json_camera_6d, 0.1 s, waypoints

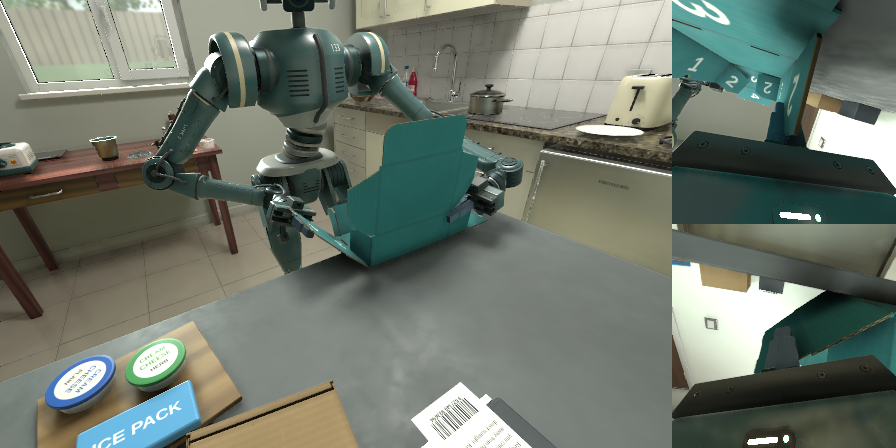R -62 18 698, 52 42 -75, 79 10 60, 0. L 271 -19 727, -81 53 -24, 51 44 -74, 3. Base. Camera 1203, -4 -88 -47
{"right": {"position": [-0.062, 0.018, 0.698], "rotation": [-0.328, 0.903, 0.279, 0.790, 0.100, 0.605], "gripper": 0.000}, "left": {"position": [0.271, -0.019, 0.727], "rotation": [0.288, 0.723, 0.628, 0.508, 0.440, -0.740], "gripper": 0.003}, "base": [0.000, 0.000, 0.000]}

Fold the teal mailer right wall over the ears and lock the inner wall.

{"right": {"position": [-0.026, -0.010, 0.704], "rotation": [-0.477, 0.866, 0.152, 0.710, 0.278, 0.647], "gripper": 0.000}, "left": {"position": [0.269, -0.014, 0.731], "rotation": [0.307, 0.722, 0.620, 0.524, 0.416, -0.743], "gripper": 0.000}, "base": [-0.001, 0.000, 0.000]}
